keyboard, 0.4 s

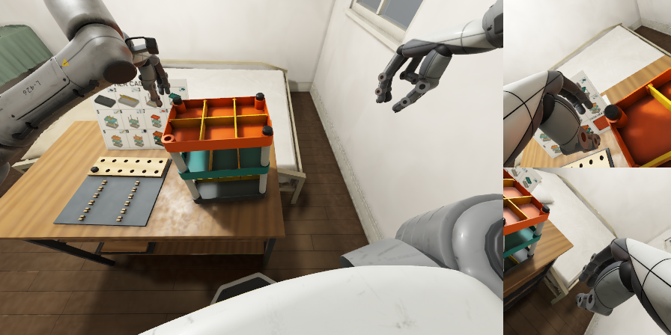R 291 206 339, -1 100 1, -28 -1 96, 19, tips 16 33 134, 26 68 135, 6 68 136, -10 43 71. L -260 278 484, 0 100 4, 8 4 -100, 44, tips 14 -21 134, 25 -81 136, 7 -81 135, -11 -43 71. Base. Head -17 52. Camera 626, 0 79 62, 100 0 0

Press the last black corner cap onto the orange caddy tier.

R> a1 L> a77 f52 s4 k1
